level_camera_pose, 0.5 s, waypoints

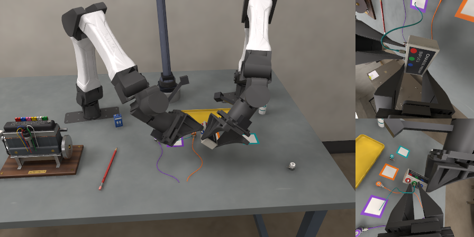R 56 541 694, 78 63 0, 41 -50 -76, 17. L 88 562 656, -59 72 -36, 78 63 1, 43. Camera 656, 0 59 80, 100 1 0
R514635424578563500541450424017 L522641414441572464578563501043

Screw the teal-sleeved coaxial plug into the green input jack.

R513635424577563500563424485017 L522641414441572464578563501033
